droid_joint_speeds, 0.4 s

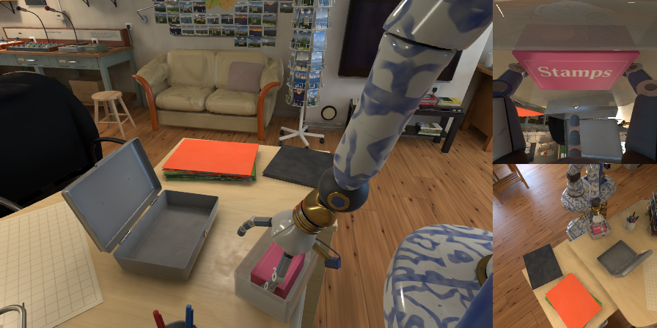R joints -91 31 -8 138 9 -17 -55, 137 418 56, 16 46 -87, -67 70 25, 125, tips 0 -70 146, 62 36 146, -61 35 147. Torso joints 516. Camera -276 375 524, 84 18 -51, 21 -98 0

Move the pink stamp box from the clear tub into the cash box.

[0.00, -0.01, 0.00, 0.00, 0.00, 0.01, 0.00, 0.24, 0.000, -0.001, 0.006, -0.016, -0.011, 0.007, 0.014, -0.007, 0.007, 0.000]
